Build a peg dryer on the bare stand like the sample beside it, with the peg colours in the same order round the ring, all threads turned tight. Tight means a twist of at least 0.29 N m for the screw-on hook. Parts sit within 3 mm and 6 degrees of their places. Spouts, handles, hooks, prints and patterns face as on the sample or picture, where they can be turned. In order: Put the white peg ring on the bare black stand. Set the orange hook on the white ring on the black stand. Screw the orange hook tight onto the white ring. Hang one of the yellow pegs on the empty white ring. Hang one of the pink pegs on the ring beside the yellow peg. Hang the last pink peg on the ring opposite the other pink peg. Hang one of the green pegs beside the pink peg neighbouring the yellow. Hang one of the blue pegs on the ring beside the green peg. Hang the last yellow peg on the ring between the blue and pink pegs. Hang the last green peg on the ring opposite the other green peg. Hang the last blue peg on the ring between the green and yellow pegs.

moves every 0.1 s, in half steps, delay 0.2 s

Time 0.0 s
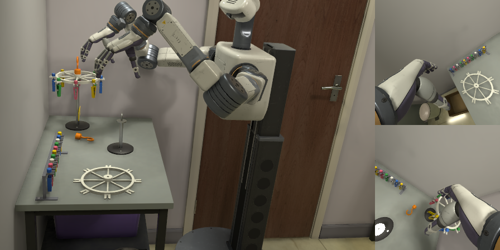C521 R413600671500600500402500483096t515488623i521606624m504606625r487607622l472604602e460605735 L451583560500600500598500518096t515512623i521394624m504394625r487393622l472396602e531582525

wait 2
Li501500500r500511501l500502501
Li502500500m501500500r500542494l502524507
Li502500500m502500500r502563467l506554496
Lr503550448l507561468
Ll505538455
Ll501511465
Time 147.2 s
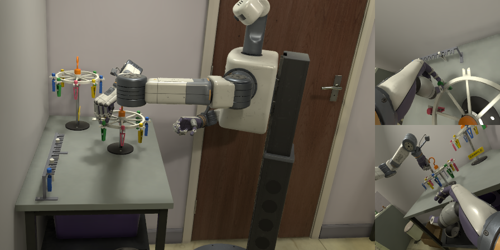C521 R511671671493520402402482503044t515517624i524576625m507576626r490540566l479539560e613645739 L428650629499600499578502563003t515467624i516441625m507456566r490458559l478459554e461596564

Lt500502500i500497500
Lt500504500i500496500
hold
Lt500502500i499496500m500500502r500500502l500500502
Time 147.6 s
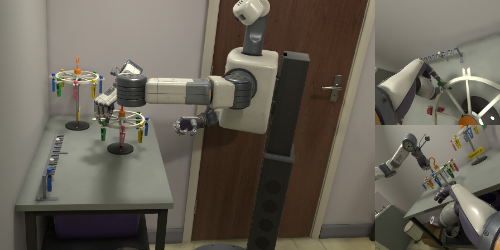C521 R511671671493520402402482503044t515517624i524576625m507576626r490540566l479539560e613645739 L428650629499600499578502563007t515469624i516438625m507456566r490458559l478459554e461596564

Lm500499503r500501504l500500503
Lm499499504r500501504
L500488500t500501501m499499503r500502503e498482500
L498470498r500501503l500500502e500460498
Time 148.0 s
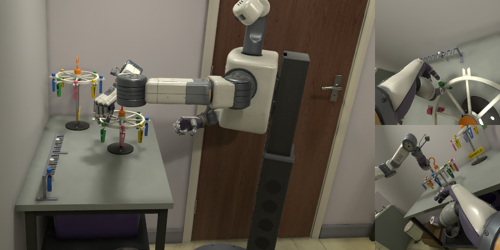C521 R511671671493520402402482503044t515517624i524576625m507576626r490540566l479539560e613645739 L428650629499600499578502563011t515471624i515434625m507455569r490459562l478460556e461596564

L491456477500508500500m500500502r500500502e506436473
L481454447500520500500r500500502e515436435
L471468415500524500500m500500502l501501501e525456405
L466486398500524498500e533482394
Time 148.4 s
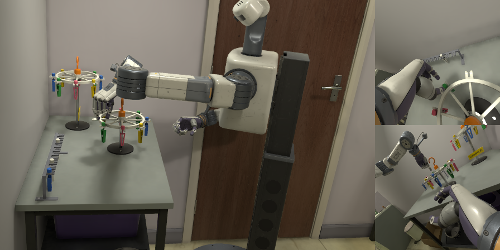C521 R511671671493520402402482504044t515517624i524576625m507576626r490540566l479539560e613645739 L426642623499600499582502557013t515472625i515434625m506455572r490460565l478460558e463587559

L461502392500520498500m500501501e539500392
L461508392500516500500m500501501l500501501e542512399
L461510392500512500500e546520405
L463514392500512500500m500500501e549520412
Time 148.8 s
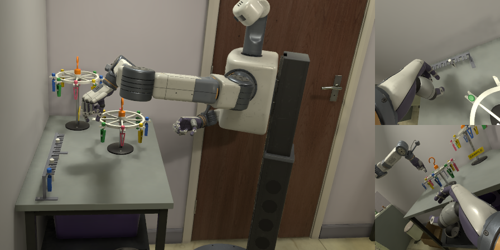C521 R511671671493520402402482504044t515517624i524576625m507576626r490540566l479539560e613645740 L418642602499600499589501546012t515472625i515434625m506456573r490460566l479461559e470585539

L461516390502512500500m500500501e552518418
L463518392500512500500e553510427
L461518392500512500500
L462518394500512500500
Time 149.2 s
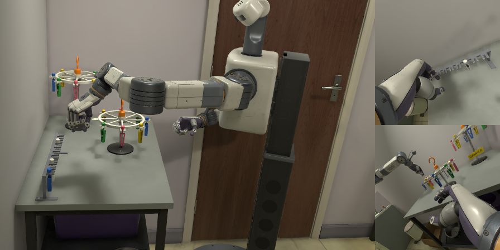C521 R511671671493520402402482503044t515517624i524576625m507576626r490540566l479539560e613645739 L412645584500600500592501540012t515472625i515434625m506456574r490460566l478461560e479589523

L463522392500514500500
L465526392500516500500
L466536398500520500500
L469544407502524500500e536508471
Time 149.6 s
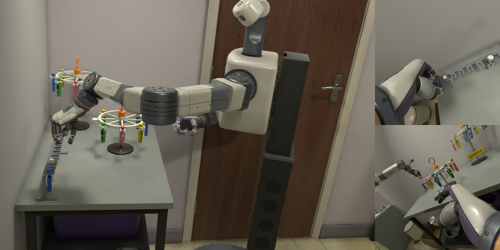C521 R511671671493520402402482504044t515517624i524576625m507576626r490540566l479539560e613645740 L405649564500600499595500531012t515472625i515434625m506456574r490460566l478461560e488591513

L477550430502520500500e523510479
L488548458500514502500
L496546483
L499538496
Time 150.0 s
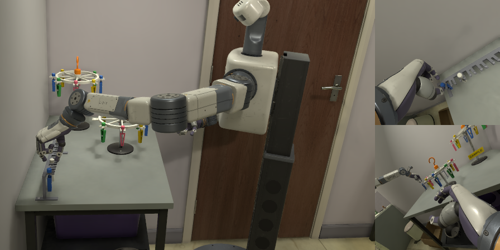C521 R511671671493520402402482503044t515517624i524576625m507576626r490540566l479539560e613645740 L400659549500600500598500518012t515472625i515434625m506456574r490460566l478461560e493594509

L500526500500500500500
hold
hold
hold
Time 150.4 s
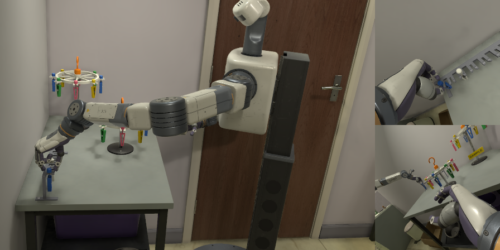C521 R511671671493520402402482503044t515517624i524576625m507576626r490540566l479539560e613645740 L400663549500600500599500517012t515472625i515434625m506456574r490460566l478461560e493595509

hold
hold
hold
L500498500
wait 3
Lt500494500i500505500
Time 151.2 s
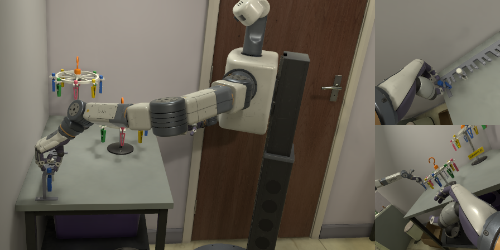C521 R511671671493520402402482503044t515517624i524576625m507576626r490540566l479539560e613645740 L400663549500600500598500517012t515472625i515434625m506456574r490460566l478461560e493595509

hold
L498502500t500494500i500505500
L500500500t500494500i500506500
L500496500t500498500i500504500
L504492501t501495498i501505498m500500499r500500499l501500499
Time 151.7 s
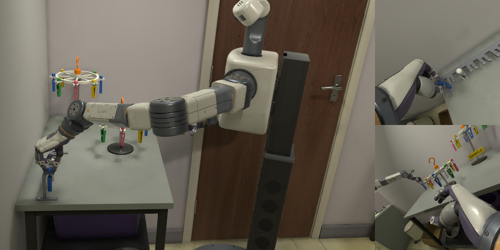C521 R511671671493520402402482503044t515517624i524576625m507576626r490540566l479539560e613645740 L400663549500600500598500517004t515467625i515439626m506456574r490460566l478461560e493595509

L516492504t501493497i501506497m500500497r500500497l501499497
L529494508t501490497i501507498
L540494518i501508498m500500497r500500497l501500497
L540492532t500492498m500500497r500500497l500500498
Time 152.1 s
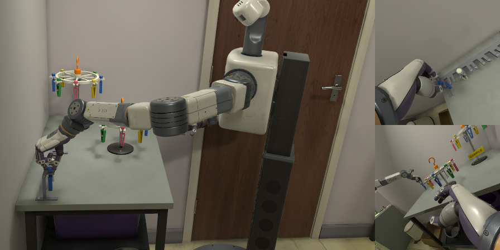C521 R511671671493520402402482503044t515517624i524576625m507576626r490540566l479539560e613645740 L402662549500600500598500517003t515466624i516440625m506456573r490460564l479461558e495595508

L532484563m500500497l500500498
L520478590e466492524
L511474611m500500497r500499498l500499498e452486540
L506476614
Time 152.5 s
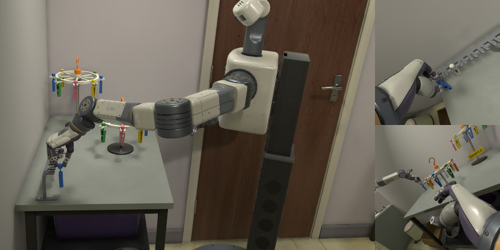C521 R511671671493520402402482503044t515517624i524576625m507576626r490540566l479539560e613645740 L409659560500600500598500517002t515465624i515440626m506456569r490460561l479461555e494595508

L502476615
L500480615
L496484617m500500499r500499499e437494572
L492486616e438488580
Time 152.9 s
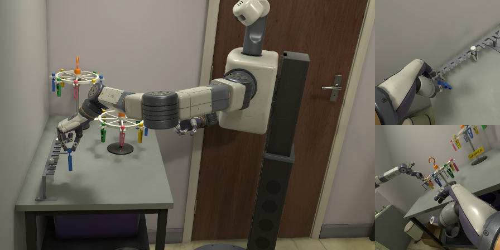C521 R511671671493520402402482503044t515517624i524576625m507576626r490540566l479539560e613645739 L410655579500600500598500517002t515465624i515440626m506456567r490459559l478460553e483593519

L488486617
L488488617
L490488616
L494490616e456492599
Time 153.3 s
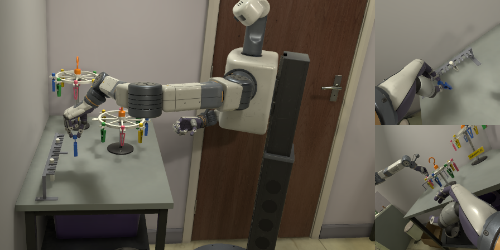C521 R511671671493520402402482503044t515517624i524576625m507576626r490540566l479539560e613645740 L408652602500600500598500517002t515465624i515440626m507456566r490458559l478460553e471592535

L498492617
L502492617
L511494613
L516496603
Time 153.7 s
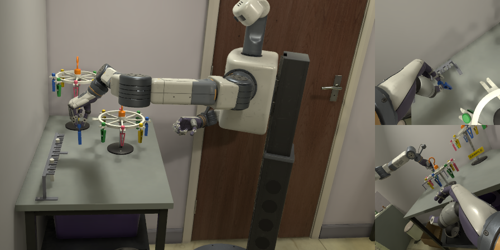C521 R511671671493520402402482503044t515517624i524576625m507576626r490540566l479539560e613645740 L407650627500600500598500517002t515465624i515440626m507456566r490458559l478460553e463591554

L517498581e490496569
L514500559
L510500530
L505500511
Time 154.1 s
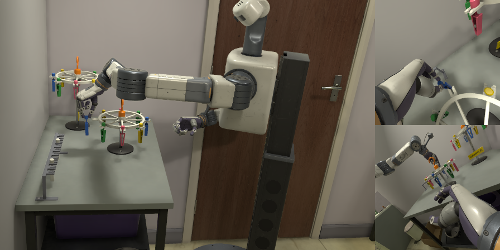C521 R511671671493520402402482503044t515517624i524576625m507576626r490540566l479539560e613645740 L410649642500600500598500517002t515465624i515440626m507456566r490458559l478460553e461591569

hold
hold
hold
L506500501499502504500
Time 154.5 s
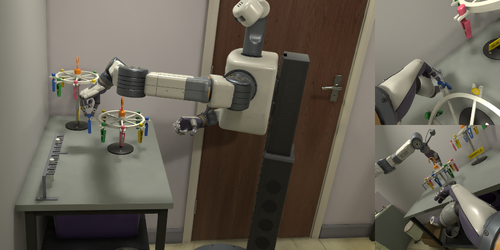C521 R511671671493520402402482503044t515517624i524576625m507576626r490540566l479539560e613645740 L410649645500600500598500517002t515465624i515440626m507456566r490458559l478460553e461591570

L514498502501506506500
L518498502501508508500
L520498501
L522500503
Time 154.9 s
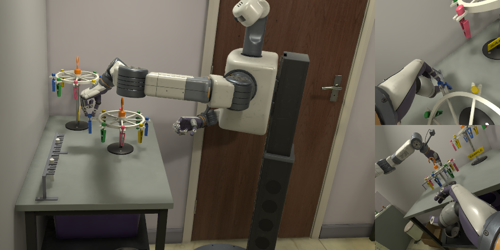C521 R511671671493520402402482503044t515517624i524576625m507576626r490540566l479539560e613645740 L412649645497600500599503515002t515465624i515440626m507456566r490458559l478460553e461591568

L520500505
L518500504
L516502504
L510502501
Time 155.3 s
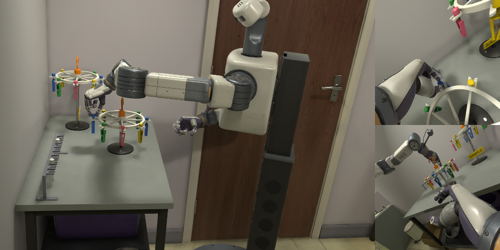C521 R511671671493520402402482503044t515517624i524576625m507576626r490540566l479539560e613645740 L416649646495600500599504514002t515465624i515440626m507456566r490458559l478460553e461591568

hold
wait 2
Lt500496499i501504499
Lt499500500i500501500
Lt500502500i500498500
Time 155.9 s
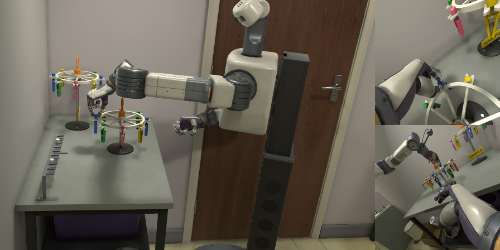C521 R511671671493520402402482503044t515517624i524576625m507576626r490540566l479539560e613645740 L417649646496600500599504513003t515465625i516440626m507456566r490458559l478460553e461591568

Lt500504500i499496500
Lt500509499i499491499m500500502r500500502l500500502
Lt500508500m500502504r500500503l500500503
Li500496500m500501504r500500504l500500503
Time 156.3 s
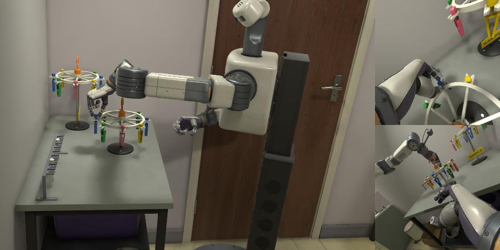C521 R511671671493520402402482503044t515517624i524576625m507576626r490540566l479539560e613645740 L417649646496600500599504513010t515470624i515435626m507456566r490458559l478460554e461591568

Lm500501504
L502492500r500500502l500500502
L502478500m500500502r500500502
L502458498m500500502
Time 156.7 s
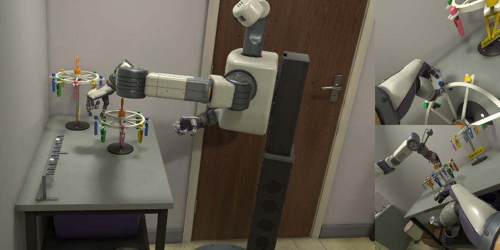C521 R511671671493520402402482503044t515517624i524576625m507576626r490540566l479539560e613645740 L417649646496600500599504513017t515476625i515431626m507457571r490458563l478460557e461591568

L499440492r500500502l500500501
L499426482498500498500m500499502r500501501e504460482
L494416469499500496500e508454473
L491410462501500494500r500501501l501501501e511450467
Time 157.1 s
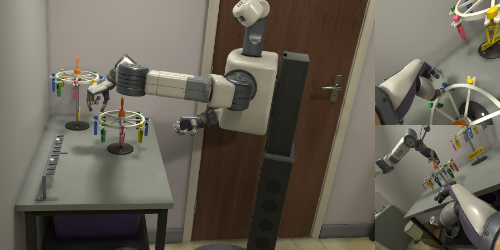C521 R511671671493520402402482504044t515517624i524576625m507576626r490540566l479539560e613645740 L417639645496600500599504513017t515476625i515431626m507457573r490459565l478460558e462586566

L491414462
L490424468501500496500
L493444477
L494468485
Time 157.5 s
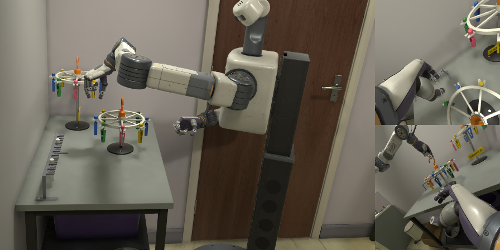C521 R511671671493520402402482503044t515517624i524576625m507576626r490540566l479539560e613645739 L416624638498600500599501513017t515476625i515431626m507457574r490460566l479461559e464578560

L497484494
hold
hold
hold
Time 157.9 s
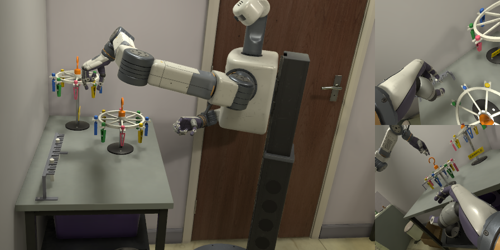C521 R511671671493520402402482503044t515517624i524576625m507576626r490540566l479539560e613645739 L415618636499600500599501513017t515476625i515431626m507457574r490460566l479461559e464576559

Li500499500m499500501
Lt500508501i501489501m499499511
Lt500521501i501477501m498487533
Lt500531499i504470499m498456547
Lt501528498i507476498m499443537
Li507486497m502457515
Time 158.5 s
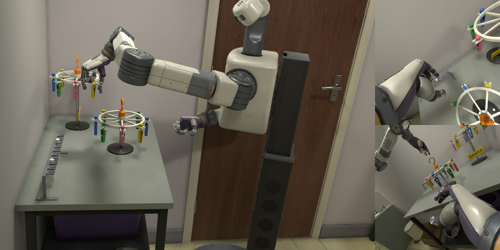C521 R511671671493520402402482503044t515517624i524576625m507576626r490540566l479539560e613645739 L415618636499600500599501513042t514489626i516413627m505451599r490460566l479461559e464576559

Lm502475501
hold
Lt500501500
hold
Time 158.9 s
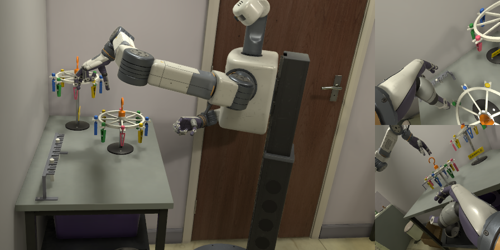C521 R511671671493520402402482503044t515517624i524576625m507576626r490540566l479539560e613645739 L415618636499600500599501513096t515511623i523398625m506397625r490460566l479461559e464576559

hold
L519500511500502500500t500484501i500510500m500513500
L539502522500504500500t500488501
L570504536500508500500t500487500i500509499m500513500
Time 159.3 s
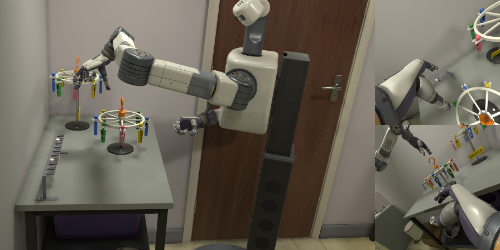C521 R511671671493520402402482503044t515517624i524576625m507576626r490540566l479539560e613645739 L415618636499600500599501513096t515512623i523398626m506394625r490460566l479461559e464576559

L589508545498508498500t500488500i501509499m500512500e499488522
L604512553500510498500t500487500i501511500m500512500
L602520553500510500500t500487500i500513500m500512500
L577532541500510500500t500496500i500502500m500502500
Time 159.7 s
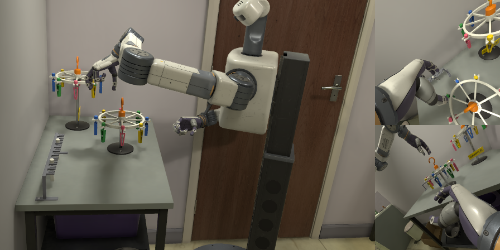C521 R511671671493520402402482503044t515517624i524576625m507576626r490540566l479539560e613645740 L429619643500600500600500509065t515493624i524413625m506413625r490460566l479461559e464575563

L549546525498508498500t501482497i499508499m500508498r500500498l500500499
L521550509500506498500t500498500i500504500m500504500r499500500l500500501
L508550503t501486498i499510499m500509499r500500499l500500499
L500544500t499506501i500500501m501500501r500500501l500500501
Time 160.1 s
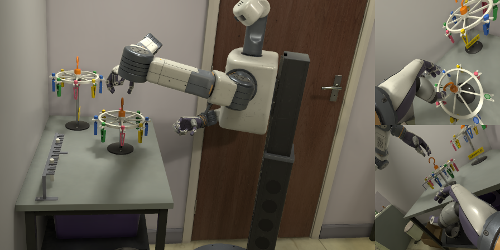C521 R511671671493520402402482503044t515517624i524576625m507576626r490540566l479539560e613645740 L443626650500600500600500503040t516478623i523423625m506422624r490460565l479461559e463578567

L500540500
L500524500
hold
hold
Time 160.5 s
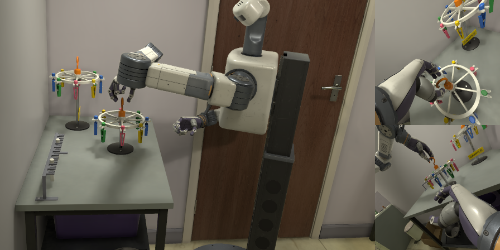C521 R511671671493520402402482503044t515517624i524576625m507576626r490540566l479539560e613645740 L443634650500600500600500502041t515481624i523425626m507424625r490460566l478461560e462582567

hold
Lt500486500i498511500m497511501
L500500500
Lt500489500i498511499m498512500
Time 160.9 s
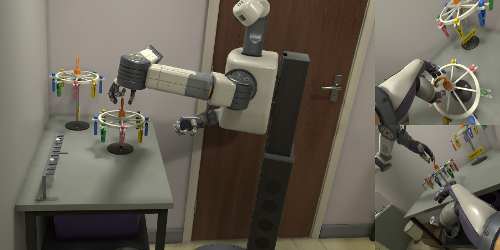C521 R511671671493520402402482503044t515517624i524576625m507576626r490540566l479539560e613645740 L443635650500600500600500502031t515476624i522430626m505429626r490460566l478461560e462582567

hold
hold
Li500501500
hold
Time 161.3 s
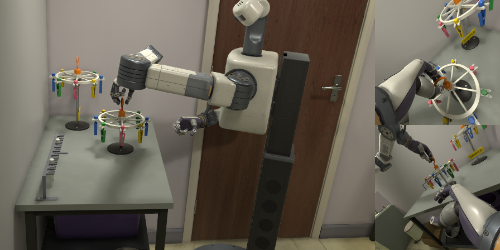C521 R511671671493520402402482503044t515517624i524576625m507576626r490540566l479539560e613645740 L443635650500600500600500502015t515468624i521438625m504438625r490460566l478461560e462582567

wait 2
L500500500500522500500e503496478
L498500500500544500500
L498500498500556500500
L498500498500556500500
L498500500500554500500e509506453
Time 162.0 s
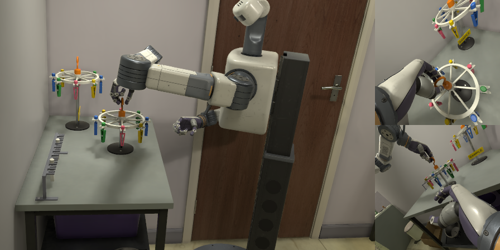C521 R511671671493520402402482503044t515517624i524576625m507576626r490540566l479539560e613645740 L443635650500600500598500479015t515468624i521438625m504438625r490460566l478461560e463583561

L498500502500554500500
L500500502500554500500
L500500500500552500500
L500500500502546500500i500501500
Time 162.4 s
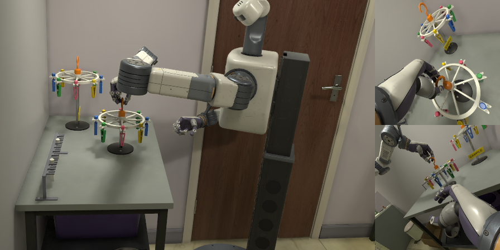C521 R511671671493520402402482503044t515517624i524576625m507576626r490540566l479539560e613645739 L443635650500600499584500446016t515469624i521437625m504438625r490460566l478461560e464584553

L500500502502540500500i501503500
L502500502500524500500t494498499i501505499
L502500502500512500500t489497499i502507499
Lt484494498i502508498
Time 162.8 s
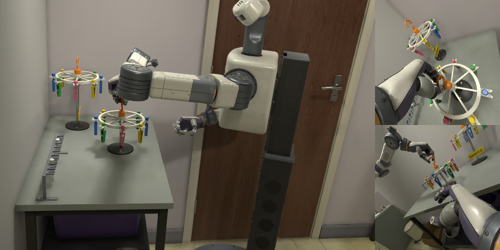C521 R511671671493520402402482503044t515517624i524576625m507576626r490540566l479539560e613645739 L442635650500600500569500427018t520470625i520436626m504438625r490460566l478461560e465586549

L504500503t480492496i503509497
hold
L506500503500506500500t494497499i500501499
L506500503500512500500t490495498i500502499e502494498
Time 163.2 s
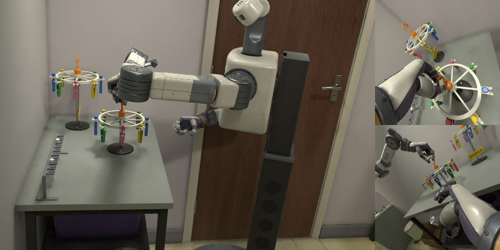C521 R511671671493520402402482503044t515517624i524576625m507576626r490540566l479539560e613645739 L442635650500600500568500426018t519471625i521437626m504438625r490460566l478461560e465586548

L504500503500516500500t486493497i500503499
Lt482491496i501506499
Lt478490495i502508499
Lt475489493i503510498
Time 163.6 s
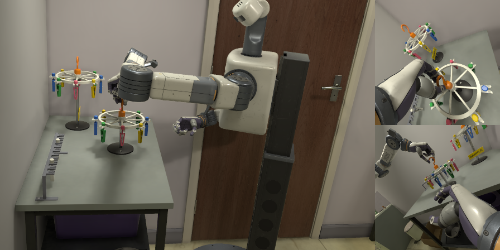C521 R511671671493520402402482503044t515517624i524576625m507576626r490540566l479539560e613645740 L442635650500600500563500423018t520470625i519435626m504438625r490460566l478461560e466586548

hold
hold
L502500502500510500500
L502500502500514500500
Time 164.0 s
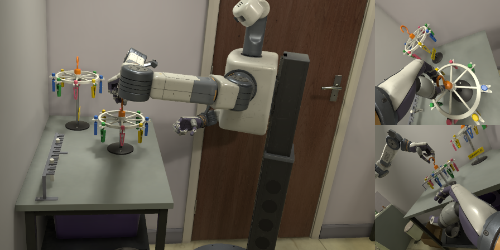C521 R511671671493520402402482503044t515517624i524576625m507576626r490540566l479539560e613645740 L442635650500600500564500423018t518470624i520436626m504438625r490460566l478461560e466586548

L502500502500514500500
hold
hold
hold
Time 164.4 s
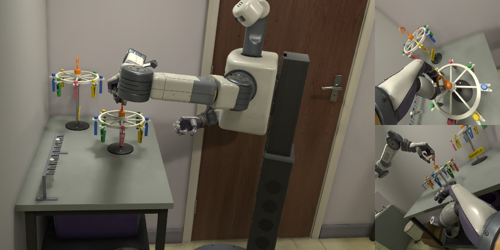C521 R511671671493520402402482503044t515517624i524576625m507576626r490540566l479539560e613645740 L442635650500600500561500421018t519470624i520436626m504438625r490460566l478461560e466586547

L502498502498492500500t498499500i501501500
L504496503498472500500t500499500i500501500
L504496503500448500500t500502500i500498500m500498500
L506498503500430500500
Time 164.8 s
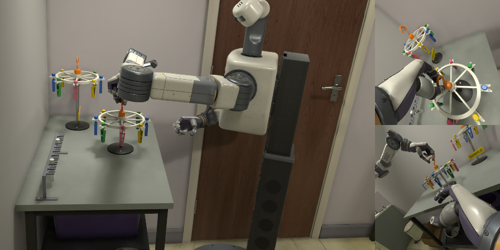C521 R511671671493520402402482503044t515517624i524576625m507576626r490540566l479539560e613645740 L442634650500600500570500429018t519470625i519436626m504438625r490460566l478461560e466585549

L504498503500418500500t500501500e486480557
L502496502500416500500
L500484502500428502500t499500500i501499500m500499500
L500470502498444502500t498500500i502500500m501499500
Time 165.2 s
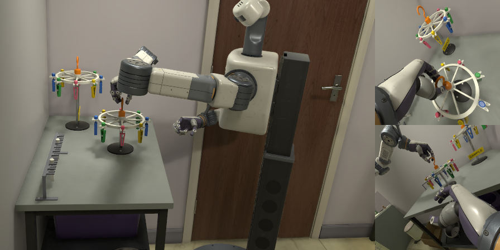C521 R511671671493520402402482503044t515517624i524576625m507576626r490540566l479539560e613645740 L443634650500600500594500467021t519472624i520434626m504436625r490460566l478461560e463582558

L500448502498454500500t497500500i503500500m502499500
L502440500500460500500i503501499m502499500e503460537
L500454500500474500500t498500500e505466523
hold
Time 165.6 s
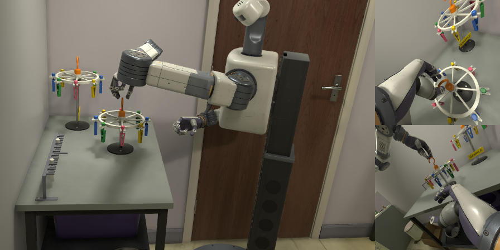C521 R511671671493520402402482503044t515517624i524576625m507576626r490540566l479539560e613645739 L443624651500600500600500503022t516472624i523435625m506435625r490460566l478461560e463577567

hold
hold
L500500500
L500490498t500509500i500491500m500491500
